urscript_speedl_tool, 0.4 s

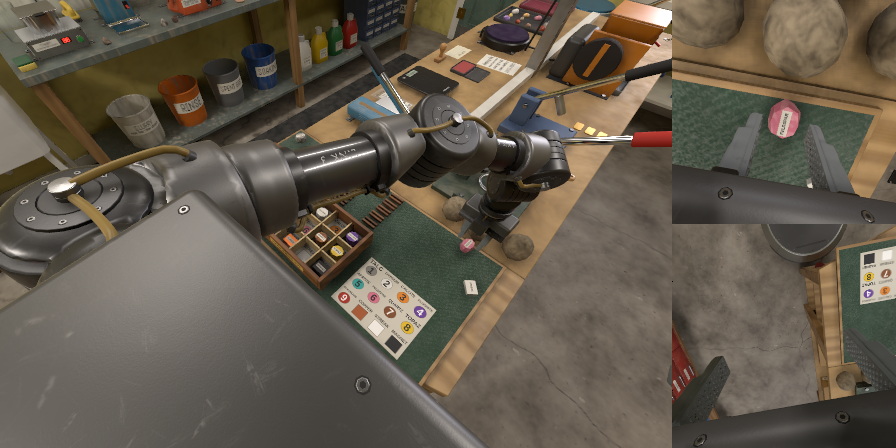R 340 272 -7, 0 100 0, -74 0 67, 110. L 347 630 389, 0 100 0, 68 0 -73, 42. Base. Head 42 55. Camera 687, 0 82 57, 100 0 0

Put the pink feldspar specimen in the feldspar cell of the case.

speedl(in_tool([0.000, 0.000, 0.000, 0.00, 0.00, 0.00]), a=5) # right
rq_move(0) # right
speedl(in_tool([0.000, 0.000, 0.033, 0.00, 0.00, 0.00]), a=5) # left
rq_move(158) # left
set_base([0.000, 0.000, 0.000])
set_head([0.00, 0.00])
